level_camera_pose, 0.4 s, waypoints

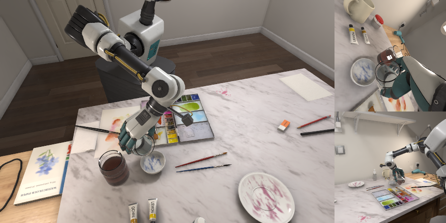R -118 504 365, -23 97 11, -75 -10 -66, 69, tips 16 6 125, 21 90 125, 3 90 125, -13 86 122, -28 82 109. Camera 577, -3 70 71, 100 5 0
R471626341477597511425490434069t500500500i500500500m500500500r500500500l500500500

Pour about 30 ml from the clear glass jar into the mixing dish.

R471626341473595514426489434054t502548488i499471497m501482498r501494500l500499500
